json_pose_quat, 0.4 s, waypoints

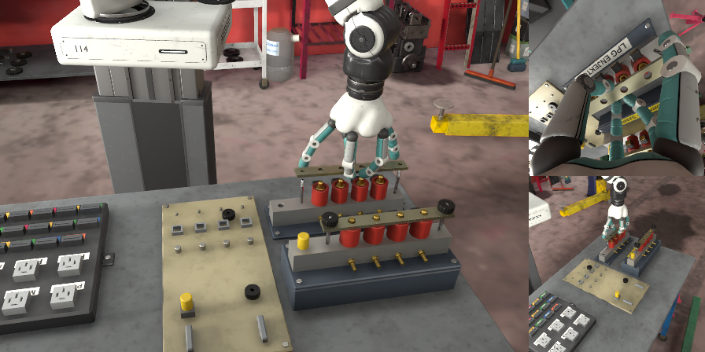R 324 490 976, 0 1 -100, 97 24 0, 21, tips 0 -20 146, 89 -29 145, 11 14 146, -11 14 146, -89 -29 145. Camera 1068 368 1477, -81 -5 -58, -6 100 1
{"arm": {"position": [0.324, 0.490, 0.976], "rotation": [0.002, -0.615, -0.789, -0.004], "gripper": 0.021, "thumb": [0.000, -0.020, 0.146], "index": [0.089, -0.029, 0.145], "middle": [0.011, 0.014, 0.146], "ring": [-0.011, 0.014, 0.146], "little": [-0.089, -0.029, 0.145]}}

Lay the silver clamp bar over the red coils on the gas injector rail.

{"arm": {"position": [0.325, 0.492, 0.973], "rotation": [0.012, -0.611, -0.791, -0.003], "gripper": 0.006, "thumb": [0.000, -0.002, 0.135], "middle": [0.013, 0.002, 0.142], "ring": [-0.011, 0.001, 0.141], "little": [-0.090, -0.029, 0.145]}}
